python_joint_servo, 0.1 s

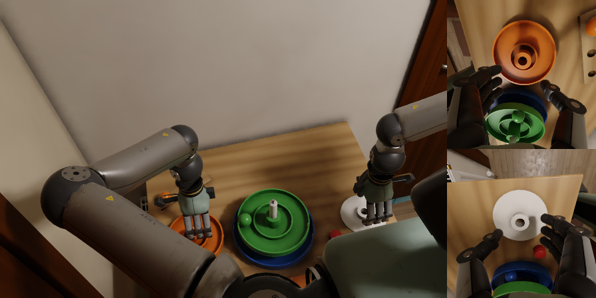R joints 89 30 -124 109 -57 -12 -14, 431 -149 62, 1 1 -100, -100 0 -1, 66, tips 0 -42 145, 23 41 146, 0 41 146, -23 41 147. L joints 95 48 -123 100 -64 1 -45, 482 310 108, -7 2 -100, 99 -10 -8, 66, tips 0 42 145, 23 -41 147, 0 -42 147, -23 -41 147. Torso joints 916. Base. Camera -56 273 1101, 60 -6 -80, -21 -97 -8
right.servo_j([1.552, 0.519, -2.160, 1.905, -0.993, -0.212, -0.239])
right.gripper.move(0.066)
right.move_thumb(0.000, -0.042, 0.145)
right.move_index(0.023, 0.041, 0.146)
right.move_middle(0.000, 0.041, 0.146)
right.move_ring(-0.023, 0.041, 0.147)
left.servo_j([1.661, 0.835, -2.141, 1.749, -1.122, 0.018, -0.786])
left.gripper.move(0.066)
left.move_thumb(0.000, 0.042, 0.145)
left.move_index(0.023, -0.041, 0.147)
left.move_middle(0.000, -0.042, 0.147)
left.move_ring(-0.023, -0.041, 0.147)
torso.move(0.916)
base.move(0.000, 0.000, 0.000)

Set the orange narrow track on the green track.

right.servo_j([1.553, 0.519, -2.160, 1.905, -0.994, -0.211, -0.239])
left.servo_j([1.629, 0.909, -2.147, 1.759, -1.053, -0.051, -0.778])
left.move_index(0.023, -0.040, 0.147)
left.move_middle(0.000, -0.041, 0.147)
left.move_ring(-0.023, -0.040, 0.147)
